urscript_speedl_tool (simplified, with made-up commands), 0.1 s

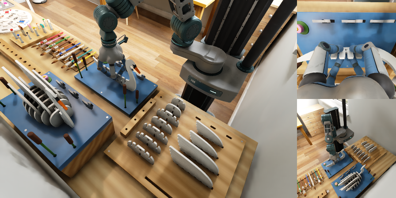R -126 565 574, 2 100 -2, 15 -2 -99, 32, tips 0 -26 156, 25 0 157, 0 25 157, -25 0 157. Base. Camera 1491, 5 80 60, 100 -7 0

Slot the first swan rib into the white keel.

speedl(in_tool([0.002, 0.002, -0.087, 0.00, 0.00, 0.00]), a=5)
rq_move(205)
set_thumb([0.000, 0.000, 0.000])
set_index([0.000, 0.000, 0.000])
set_middle([0.000, 0.000, 0.000])
set_ring([0.000, 0.000, 0.000])
set_base([0.000, 0.000, 0.00])
